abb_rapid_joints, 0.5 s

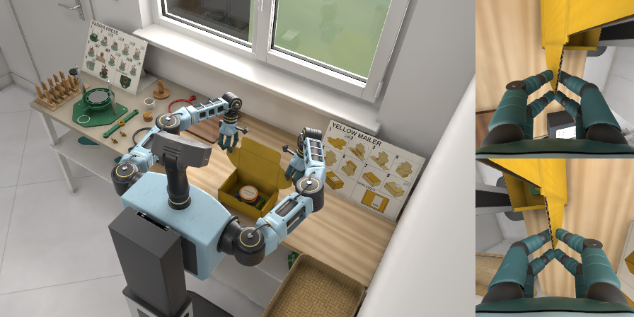R joints 94 21 -102 50 -68 93 -145, 569 -162 177, -23 11 -97, 96 -11 -24, 0, tips 19 -6 130, 19 7 131, -19 4 131, -19 -6 130. L joints 91 15 -97 41 -74 97 -154, 578 158 176, -25 -9 -97, -97 0 25, 0, tips 19 5 131, 19 -9 131, -19 -5 130, -19 5 130. Torso joints 679. Base. Camera -536 -534 1492, 60 34 -72, 52 -85 3
T_ROB_R: MoveAbsJ [94.0,20.6,-102.5,50.0,-68.1,92.5,-144.9], vmax, fine, tool0;
T_ROB_R: g_MoveTo 0.0;
T_ROB_R: Set_thumb [18.5,-5.7,130.4];
T_ROB_R: Set_index [18.6,7.4,130.6];
T_ROB_R: Set_middle [-18.6,4.3,130.5];
T_ROB_R: Set_ring [-18.6,-5.5,130.3];
T_ROB_L: MoveAbsJ [90.9,15.3,-97.1,40.7,-73.7,96.8,-153.8], vmax, fine, tool0;
T_ROB_L: g_MoveTo 0.0;
T_ROB_L: Set_thumb [18.8,5.1,130.8];
T_ROB_L: Set_index [18.6,-8.6,130.7];
T_ROB_L: Set_middle [-18.6,-5.5,129.8];
T_ROB_L: Set_ring [-18.6,5.1,129.8];
Set_torso [679.5];
Set_base [0.0,0.0,0.0];

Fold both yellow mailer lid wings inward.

T_ROB_R: MoveAbsJ [95.3,28.1,-102.5,63.4,-67.7,87.1,-125.8], vmax, fine, tool0;
T_ROB_R: Set_thumb [18.5,13.4,119.3];
T_ROB_R: Set_index [18.6,-21.9,110.8];
T_ROB_R: Set_middle [-18.6,-24.0,110.7];
T_ROB_R: Set_ring [-18.6,22.0,111.6];
T_ROB_L: MoveAbsJ [91.5,25.0,-96.1,57.3,-72.4,91.6,-132.3], vmax, fine, tool0;
T_ROB_L: Set_thumb [18.7,-14.9,119.1];
T_ROB_L: Set_index [18.6,21.3,111.9];
T_ROB_L: Set_middle [-18.6,21.2,111.7];
T_ROB_L: Set_ring [-18.6,-21.6,111.7];
Set_base [0.1,-0.1,0.0];
